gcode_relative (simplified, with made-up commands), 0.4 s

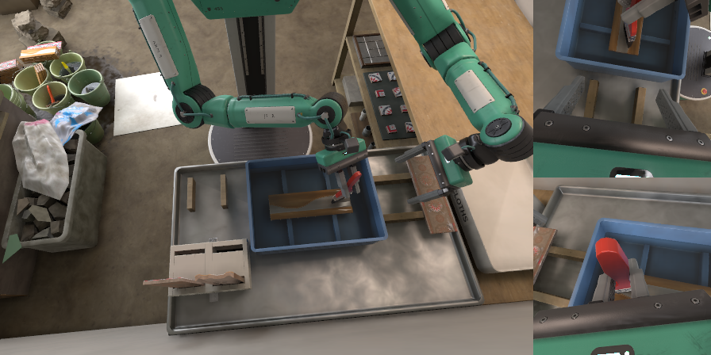R 583 223 914, 70 26 -67, 36 -93 1, 19. L 574 359 935, 1 -56 -83, -100 -1 0, 100. Base. Camera 815 13 1570, -40 0 -92, 7 100 -3

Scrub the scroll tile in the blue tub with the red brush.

T1 G91 G1 X-2.9 Y-93.6 Z1.2 A0.0 B0.0 C0.0 S0.0
T2 G91 G1 X0.1 Y-1.1 Z0.3
